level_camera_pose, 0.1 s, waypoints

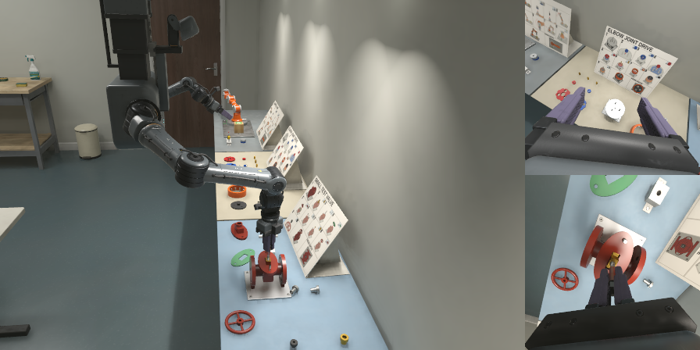R 49 872 1250, 0 100 0, 73 0 68, 12. L -192 647 2232, 68 64 36, 47 0 -88, 94. Base. Camera 1856, 1 42 91, 100 -3 0
R512718563500600500573500568012 L452662808568564536547500412094 B500500500

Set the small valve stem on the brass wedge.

R512719562500600500572500569022
